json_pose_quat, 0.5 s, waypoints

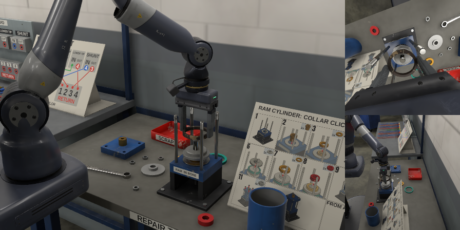R 405 -283 196, 0 0 -100, 0 100 0, 78. Base. Camera -528 -850 665, 77 53 -36, 57 -82 -2
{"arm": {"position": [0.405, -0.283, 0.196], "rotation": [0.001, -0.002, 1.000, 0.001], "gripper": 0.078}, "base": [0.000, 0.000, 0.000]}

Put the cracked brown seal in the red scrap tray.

{"arm": {"position": [0.410, -0.279, 0.274], "rotation": [0.001, -0.002, 1.000, 0.002], "gripper": 0.064}}
